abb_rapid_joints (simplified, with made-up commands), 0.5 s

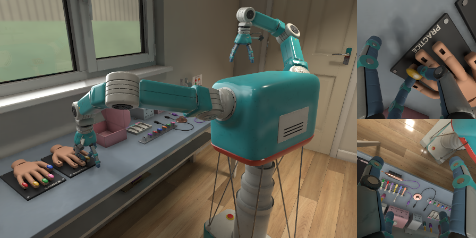R joints 126 68 -68 109 133 -106 -12, 328 -187 373, 0 0 -100, 0 100 0, 126, tips 0 -73 123, 72 0 123, 0 72 123, -72 0 123. L joints 57 110 -79 94 106 -55 -76, 369 643 41, 14 5 -99, -32 95 1, 8, tips 0 11 123, 75 0 122, 0 -10 122, -76 0 122. Torso joints 302. Base. Camera -557 834 560, 76 -53 -37, -57 -82 0
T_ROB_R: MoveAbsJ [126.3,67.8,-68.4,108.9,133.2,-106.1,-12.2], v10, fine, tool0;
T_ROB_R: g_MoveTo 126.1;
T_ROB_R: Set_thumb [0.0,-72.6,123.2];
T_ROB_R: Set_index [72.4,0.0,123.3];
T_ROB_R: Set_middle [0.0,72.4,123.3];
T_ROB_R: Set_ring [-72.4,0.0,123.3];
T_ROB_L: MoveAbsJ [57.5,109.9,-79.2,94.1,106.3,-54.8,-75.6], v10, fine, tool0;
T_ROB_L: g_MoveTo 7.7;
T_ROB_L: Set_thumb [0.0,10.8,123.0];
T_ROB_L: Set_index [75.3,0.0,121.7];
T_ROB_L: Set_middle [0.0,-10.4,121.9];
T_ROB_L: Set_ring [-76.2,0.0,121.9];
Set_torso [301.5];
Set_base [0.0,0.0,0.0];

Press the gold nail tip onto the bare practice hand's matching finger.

T_ROB_R: MoveAbsJ [126.3,67.7,-68.4,108.9,133.2,-106.1,-12.2], v10, fine, tool0;
T_ROB_L: MoveAbsJ [57.4,109.7,-79.2,93.8,106.7,-55.5,-75.9], v10, fine, tool0;
T_ROB_L: g_MoveTo 8.8;
T_ROB_L: Set_thumb [0.0,12.9,123.2];
T_ROB_L: Set_index [75.9,0.0,122.2];
T_ROB_L: Set_middle [0.0,-11.5,122.1];
T_ROB_L: Set_ring [-76.4,0.0,121.3];
